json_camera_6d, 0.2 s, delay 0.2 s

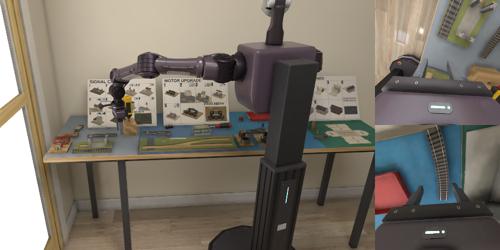R 655 -82 2133, -2 92 40, 100 1 3, 73. L -348 27 1624, -1 92 39, -38 -37 85, 49. Base. Camera 792, 1 -92 -40
{"right": {"position": [0.655, -0.082, 2.133], "rotation": [-0.021, -0.396, 0.918, 1.000, 0.005, 0.026], "gripper": 0.073}, "left": {"position": [-0.348, 0.027, 1.624], "rotation": [-0.924, 0.140, -0.356, -0.382, -0.366, 0.848], "gripper": 0.049}, "base": [0.000, 0.000, 0.000]}

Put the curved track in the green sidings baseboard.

{"right": {"position": [0.655, -0.070, 2.138], "rotation": [-0.022, -0.397, 0.918, 1.000, 0.005, 0.026], "gripper": 0.073}, "left": {"position": [-0.348, 0.027, 1.624], "rotation": [-0.924, 0.140, -0.356, -0.382, -0.366, 0.849], "gripper": 0.049}, "base": [0.000, 0.000, 0.000]}
